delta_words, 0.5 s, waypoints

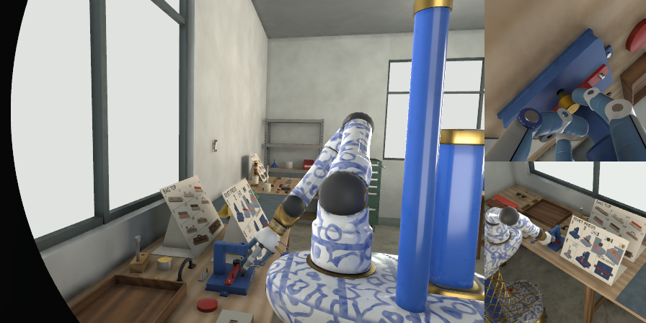R 24 433 970, -60 80 -8, -78 -60 -15, 20, tips 0 17 123, 17 7 149, -16 7 149. Base. Camera 485, 0 9 100, 100 -2 0

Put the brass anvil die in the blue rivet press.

R left 3 down 5 close 15t500500500i493499498m507499498 B500500500
